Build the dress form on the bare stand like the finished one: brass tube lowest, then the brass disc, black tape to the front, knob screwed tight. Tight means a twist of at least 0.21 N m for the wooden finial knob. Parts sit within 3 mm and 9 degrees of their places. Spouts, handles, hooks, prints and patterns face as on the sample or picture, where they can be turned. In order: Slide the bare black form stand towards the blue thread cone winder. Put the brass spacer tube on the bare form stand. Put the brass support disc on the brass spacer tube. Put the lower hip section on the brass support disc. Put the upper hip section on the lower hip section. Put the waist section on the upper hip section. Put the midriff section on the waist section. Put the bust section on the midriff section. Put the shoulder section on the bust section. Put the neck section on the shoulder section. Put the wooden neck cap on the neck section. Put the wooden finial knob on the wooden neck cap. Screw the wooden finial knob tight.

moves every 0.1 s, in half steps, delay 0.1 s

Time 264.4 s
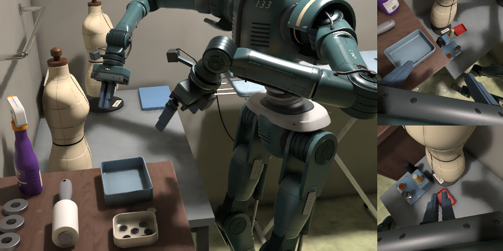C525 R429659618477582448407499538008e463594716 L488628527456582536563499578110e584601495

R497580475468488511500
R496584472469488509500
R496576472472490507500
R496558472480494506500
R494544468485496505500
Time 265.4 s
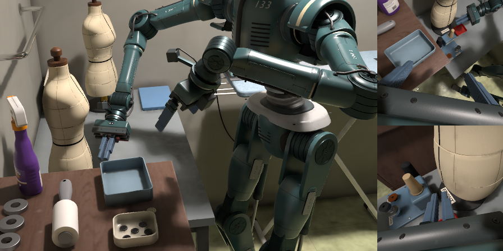C525 R428693600480552417403499523008e458614697 L488628527456582536563499578110e584601495

R499512476
hold
R498500499
hold
hold
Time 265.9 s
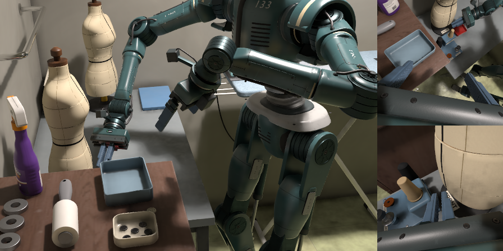C525 R428696594480552417403499523008e457617692 L488628527456582536563499578110e584601495

R498502492500500500492
R496506483
R491508480
R487506483
R482504487
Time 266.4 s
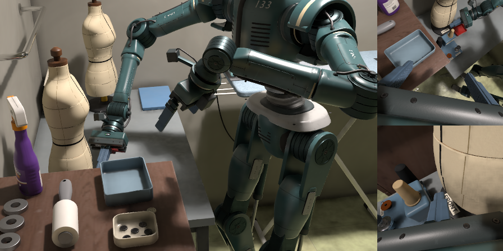C525 R426697591480552417403499523000e457618689 L488628527456582536563499578110e584601495

R478502494
R475500494
R466500493
R459500494500502500500
R450500493
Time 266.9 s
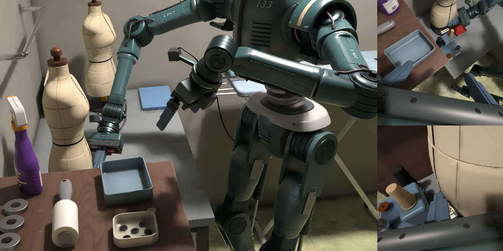C525 R424698590482552417402500521000e454615682 L489628528456582536563499578110e584600495

R442500490
R450500493
R462500500
hold
hold
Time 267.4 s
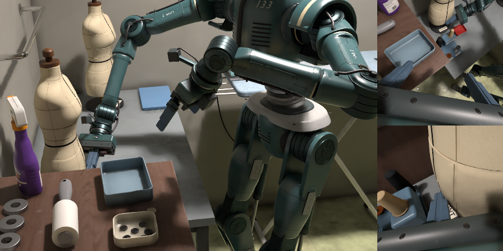C525 R419697588483552416402500520000e452612676 L489628527456582536563499578110e584601495

R466500502
R457500502
R451500500
R446500500
R461500499
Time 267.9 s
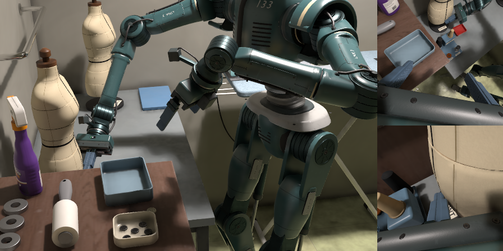C525 R416697587483552416402500519000e452612674 L489628527456582536563499578110e584601495

hold
R475498503
hold
R479498504
R489498507
R501496514
